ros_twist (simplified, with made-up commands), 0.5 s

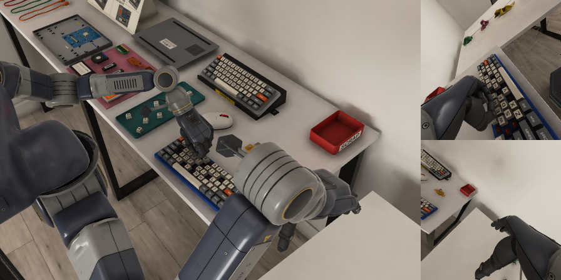R 334 -489 366, 0 0 -100, 100 0 0, 96, tips 15 -12 123, 21 106 124, 4 106 125, -13 107 122, -28 104 102. L 482 -11 36, 0 0 -100, -1 100 0, 0, tips 17 -40 107, 19 -52 108, 6 -43 74, -10 -40 66, -21 -39 60. Base. Camera -2 -676 920, 44 55 -71, 74 -67 -5

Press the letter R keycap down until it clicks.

right_twist: {linear: {x: -0.001, y: 0.000, z: 0.000}, angular: {x: 0.00, y: 0.00, z: 0.00}}
right_gripper: {position: 0.096}
right_thumb: {thumb_x: 0.000, thumb_y: 0.000, thumb_z: 0.000}
right_index: {index_x: 0.000, index_y: 0.000, index_z: 0.000}
right_middle: {middle_x: 0.000, middle_y: 0.000, middle_z: 0.000}
right_ring: {ring_x: 0.000, ring_y: 0.000, ring_z: 0.000}
right_little: {little_x: 0.000, little_y: 0.000, little_z: 0.000}
left_twist: {linear: {x: -0.003, y: -0.001, z: -0.034}, angular: {x: 0.00, y: 0.00, z: 0.00}}
left_gripper: {position: 0.000}
left_thumb: {thumb_x: 0.000, thumb_y: 0.000, thumb_z: 0.000}
left_index: {index_x: 0.000, index_y: 0.000, index_z: 0.000}
left_middle: {middle_x: 0.000, middle_y: 0.000, middle_z: -0.008}
left_ring: {ring_x: 0.000, ring_y: -0.001, ring_z: -0.008}
left_little: {little_x: -0.001, little_y: -0.001, little_z: -0.005}
cmd_vel: {linear: {x: 0.000, y: 0.000}, angular: {z: 0.000}}
